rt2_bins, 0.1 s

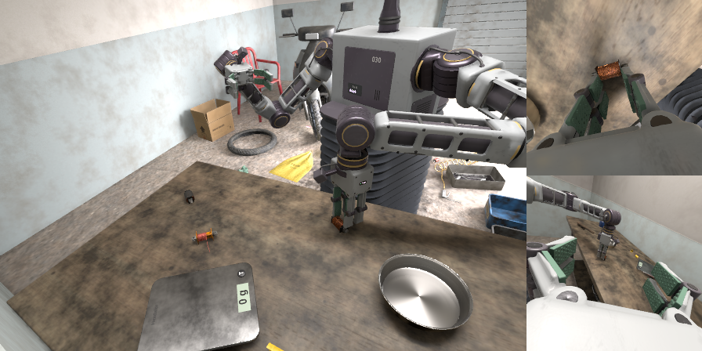R 499 -95 1171, 7 99 -15, 100 -6 4, 112. L 496 317 937, 1 0 -100, -15 -99 0, 33. Camera 889 673 1415, -37 -74 -56, -85 51 -11

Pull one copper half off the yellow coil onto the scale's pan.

0 128 128 128 128 128 128 0 128 128 128 128 128 128 193
